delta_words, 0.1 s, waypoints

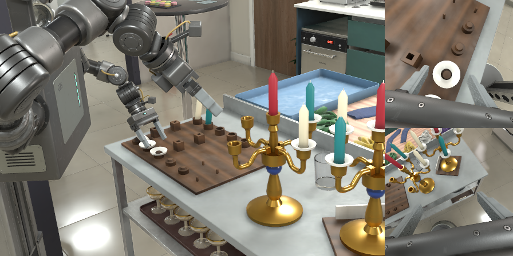R -3 364 1024, 56 78 28, 35 8 -93, 110. L -199 809 1838, 44 80 -41, -67 0 -74, 79. Camera 889, -3 39 92, 100 7 0

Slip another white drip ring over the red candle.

R right 0 L right 5 down 20 near 5
